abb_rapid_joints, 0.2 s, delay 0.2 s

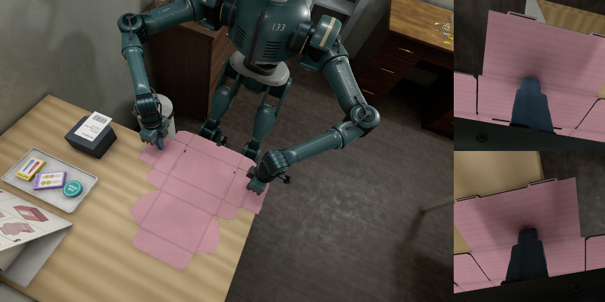R joints 81 38 -96 83 -92 67 -47, 542 -173 817, 10 18 -98, -99 -2 -11, 0. L joints 82 42 -97 84 -89 68 -47, 527 205 817, 5 -17 -98, 100 4 4, 0. Torso joints 352. Base. Camera 900 179 1632, -49 -12 -86, -43 90 12
T_ROB_R: MoveAbsJ [80.7,38.1,-95.5,82.5,-92.4,66.5,-47.3], vmax, fine, tool0;
T_ROB_R: g_MoveTo 0.0;
T_ROB_L: MoveAbsJ [82.1,42.2,-97.5,84.0,-89.1,68.2,-46.9], vmax, fine, tool0;
T_ROB_L: g_MoveTo 0.0;
Set_torso [352.4];
Set_base [0.0,0.0,0.0];

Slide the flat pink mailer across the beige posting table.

T_ROB_R: MoveAbsJ [80.1,37.7,-95.9,83.0,-90.3,69.2,-47.3], vmax, fine, tool0;
T_ROB_L: MoveAbsJ [81.4,44.2,-98.3,87.5,-89.3,68.3,-45.3], vmax, fine, tool0;
Set_torso [351.3];
Set_base [-0.1,-0.2,0.0];
